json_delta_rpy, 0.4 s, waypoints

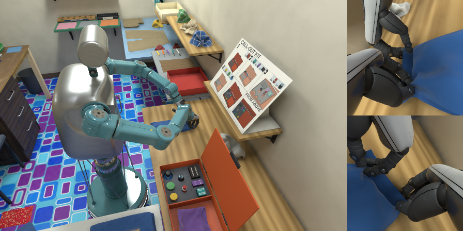R 578 6 14, -7 -3 -100, 88 47 -8, 0, tips 17 45 122, 23 56 124, 4 55 124. L 546 97 14, 1 0 -100, -70 71 0, 0, tips 17 -44 122, 23 -57 124, 5 -51 122. Base. Camera 234 -949 1012, 17 73 -66, 97 -23 0

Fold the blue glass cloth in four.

{"right": {"position": {"x": -1.8, "y": -0.1, "z": 14.8}, "rotation": {"roll": -0.1, "pitch": 0.1, "yaw": 0.0}, "thumb": {"thumb_x": 1.5, "thumb_y": 19.1, "thumb_z": -9.3}, "index": {"index_x": -2.9, "index_y": -15.6, "index_z": -7.0}, "middle": {"middle_x": 0.2, "middle_y": -5.4, "middle_z": -2.4}}, "left": {"position": {"x": -2.1, "y": 1.2, "z": 9.2}, "rotation": {"roll": 0.4, "pitch": 0.4, "yaw": 0.0}, "thumb": {"thumb_x": 0.9, "thumb_y": -19.7, "thumb_z": -9.2}, "index": {"index_x": -3.0, "index_y": 16.8, "index_z": -6.9}, "middle": {"middle_x": 0.0, "middle_y": 3.3, "middle_z": -1.0}}, "base": {"forward": 0.0, "left": -0.1, "turn_left": 0.0}}
